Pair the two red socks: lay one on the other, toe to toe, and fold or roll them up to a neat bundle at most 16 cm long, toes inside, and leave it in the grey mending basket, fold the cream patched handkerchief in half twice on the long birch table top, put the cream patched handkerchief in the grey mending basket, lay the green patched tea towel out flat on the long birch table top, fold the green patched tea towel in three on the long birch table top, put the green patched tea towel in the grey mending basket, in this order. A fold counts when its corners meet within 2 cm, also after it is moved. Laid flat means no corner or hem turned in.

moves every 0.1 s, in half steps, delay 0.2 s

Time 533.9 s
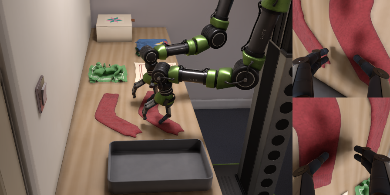C531 R501718620458591497410458493063t500460645i512540647m488540647e589646648 L514718572458591497591542507063t500540646i512460647m488460647e603648548

Rt500498500
Rt500498500
R503502501 L503502501
R504504502 L503504501498500501500
R508506502 L505504501
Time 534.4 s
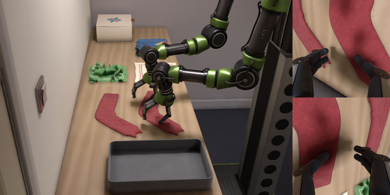C531 R501718620458591497410458493063t500459646i512540647m488540647e589646648 L514718572458591497590542507064t500541645i512460647m488460647e604648548

R513508502 L510506501
R532506502 L526506501
R552506506t500495500 L543504502
R579504507t500493500 L565504503t500505500
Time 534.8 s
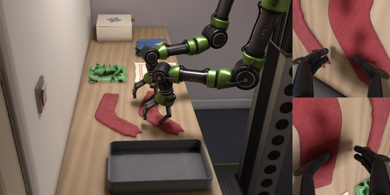C531 R502718620458591497410458493061t500462645i512540647m488540647e590646648 L515718572458591496590542507061t500539645i512460647m488460647e604648548

R598504509t500492500 L576502504t500506500
R610504509t500491501 L585502503t500507501
R613504510t500491501 L588502504t500508501
R611504511t500491501 L589504505
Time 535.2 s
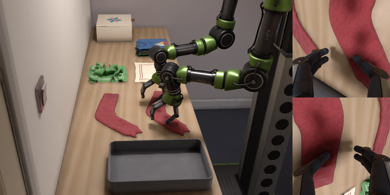C531 R514718621458591497410458493061t500462645i512540647m488540647e600648651 L525718573458591496590542507061t500538645i512460647m488460647e612648546

R609504512t500491501 L587504506
R599506511t500491501 L579504504t500507500
R587504509t500490500 L568504504t500508500
R561500506 L548498502
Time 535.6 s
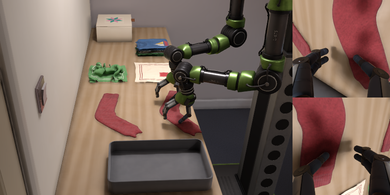C531 R532718622458591497410458493062t500461645i512540647m488540647e616648658 L539718574458591496590542507062t500539645i512460647m488460647e624648541

R537492504 L529490502
R522478506499500503500 L520476498499502503500t500507501
R519464509499500505500 L518464494500502507500
R537462523498500515500t500500501 L538462487498500515500t500498500
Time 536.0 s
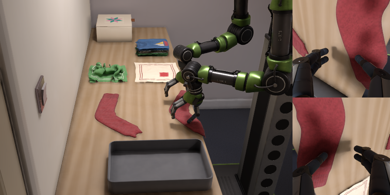C531 R542717623458591497410458493068t500455645i512540647m488540647e625647663 L547717574458591496590542507067t500545645i512460647m488460647e630647537

R559468537499500526500t500506500 L561468478499500526500t500494500
R583480553498500536500t500507500 L586480468497500534500
R594488561498500543500 L599488462497500541500
R595500558497500541500 L595500465497500541500
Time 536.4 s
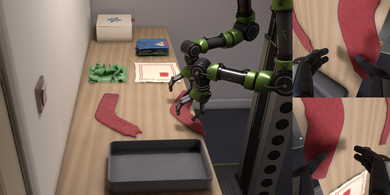C531 R548712628449586496414449494068t500455646i512540647m488540647e634644668 L553712572449586496586551506066t500544646i512460647m488460647e639645532

R584512548497500541500 L585512471498500540500
R567520535497498534500t500501500 L566522482499500533500
R547526521496498525500 L548526490499502526500
R528522511498498515500 L527522495500502516500
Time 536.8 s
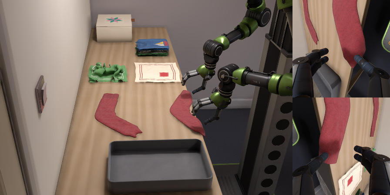C531 R564712637430571495429430495065t500458646i512540647m488540647e651632688 L569711566430571494571570505064t500542646i512460647m488460647e650635510

R512514505498500508500
hold
hold
L503500501
